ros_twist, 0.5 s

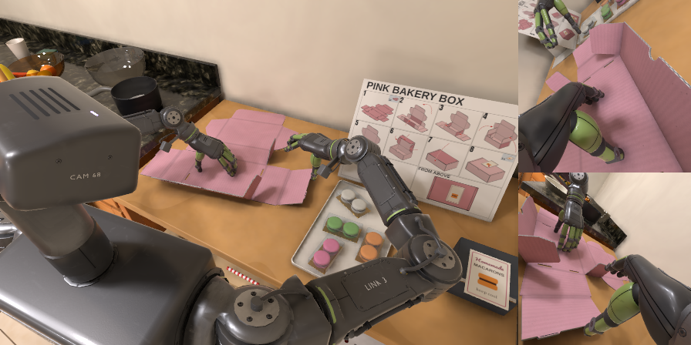R 580 -113 92, 17 39 -91, 40 82 42, 96, tips 15 -12 123, 21 104 125, 4 106 125, -13 106 122, -28 104 102. L 529 162 15, 3 -2 -100, -18 98 -2, 96, tips 15 8 122, 21 -106 124, 4 -106 125, -13 -107 122, -28 -104 102. Base. Camera -79 -309 714, 64 33 -69, 40 -92 -7

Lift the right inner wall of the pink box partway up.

right_twist: {linear: {x: -0.018, y: 0.033, z: -0.076}, angular: {x: 0.26, y: -0.13, z: 0.16}}
right_gripper: {position: 0.096}
right_thumb: {thumb_x: 0.000, thumb_y: 0.000, thumb_z: 0.000}
right_index: {index_x: 0.000, index_y: 0.000, index_z: 0.000}
right_middle: {middle_x: 0.000, middle_y: 0.000, middle_z: 0.000}
right_ring: {ring_x: 0.000, ring_y: 0.000, ring_z: 0.000}
right_little: {little_x: 0.000, little_y: 0.000, little_z: 0.000}
left_twist: {linear: {x: 0.000, y: -0.001, z: 0.001}, angular: {x: 0.00, y: 0.00, z: 0.00}}
left_gripper: {position: 0.096}
left_thumb: {thumb_x: 0.000, thumb_y: 0.000, thumb_z: 0.000}
left_index: {index_x: 0.000, index_y: 0.000, index_z: 0.000}
left_middle: {middle_x: 0.000, middle_y: 0.000, middle_z: 0.000}
left_ring: {ring_x: 0.000, ring_y: 0.000, ring_z: 0.000}
left_little: {little_x: 0.000, little_y: 0.000, little_z: 0.000}
cmd_vel: {linear: {x: 0.000, y: 0.000}, angular: {z: 0.000}}
